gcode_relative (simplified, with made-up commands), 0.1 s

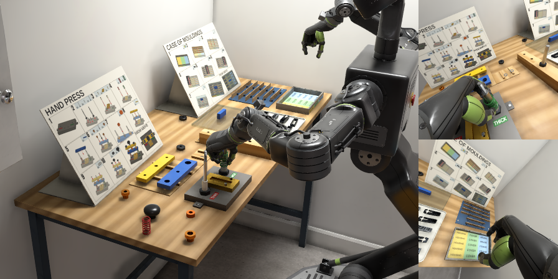R 342 -419 232, 0 1 -100, 94 -34 0, 27, tips 15 18 125, 15 75 126, 7 44 74, -10 40 66, -21 39 60. L 397 262 71, 3 -31 -95, -100 -1 -3, 18, tips 15 -30 124, 23 -65 125, 7 -62 125, -10 -43 56, -22 -42 51. Base. Camera -184 1580 828, 39 -81 -43, -90 -44 2

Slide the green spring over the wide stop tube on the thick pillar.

T1 G91 G1 X0.0 Y0.0 Z0.0 A0.0 B0.0 C0.0 S27.0
T2 G91 G1 X-0.3 Y-0.8 Z-2.6 A0.0 B0.0 C0.0 S3.2
